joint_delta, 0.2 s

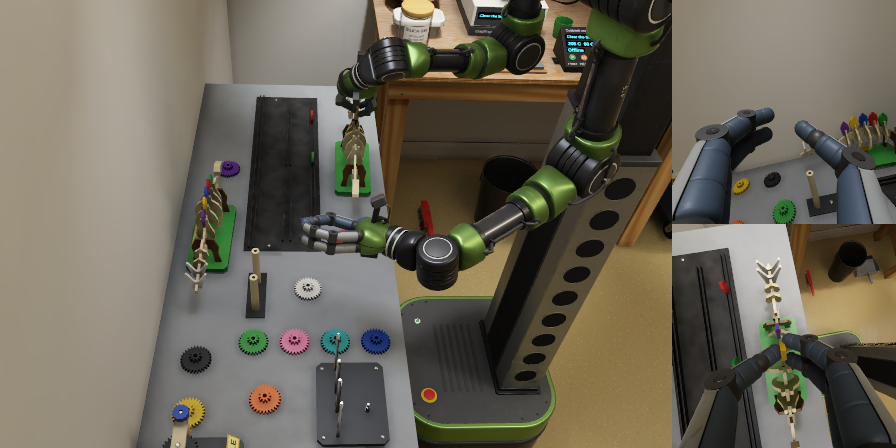R joints -24 -12 115 -38 -81 -162, 400 -209 1037, -11 -46 -88, -99 11 7, 0, tips 0 -10 144, 12 7 146, -12 7 146. L joints 31 -17 100 85 -71 -25, 525 279 1128, 99 -5 12, -1 -94 -34, 22, tips 0 20 145, 12 -19 147, -12 -19 147. Torso joints 830. Base. Camera 546 1059 1945, -6 -69 -72, -100 4 5

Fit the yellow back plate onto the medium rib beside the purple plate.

R500500494498505505500t500516492i500487494m500486494 L500500500500500500499t500500500i500500500m500500500 B500500500
